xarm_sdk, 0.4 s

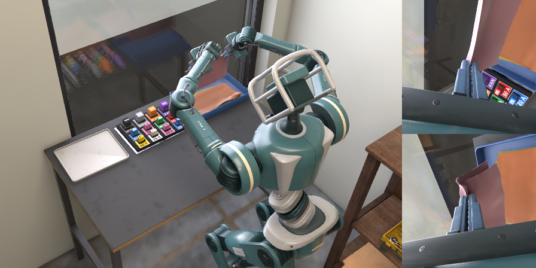R 650 -208 209, 61 2 -80, -80 -2 -61, 2. L 641 -16 210, 61 3 -80, -80 -2 -61, 2. Base. Camera -753 961 1493, 57 -43 -70, -57 -82 3
right.set_servo_cartesian([650.2, -208.3, 208.6, -142.7, 0.1, -88.4])
right.set_gripper_position(17)
left.set_servo_cartesian([641.2, -16.3, 210.0, -142.7, 0.4, -88.1])
left.set_gripper_position(18)
base.move(0.0, 0.0, 0.0)

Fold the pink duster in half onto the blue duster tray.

right.set_servo_cartesian([692.5, -206.9, 188.9, -136.5, 0.5, -88.3])
right.set_gripper_position(0)
left.set_servo_cartesian([683.9, -14.8, 191.2, -136.1, 0.3, -88.0])
left.set_gripper_position(0)
base.move(0.0, 0.2, 0.0)
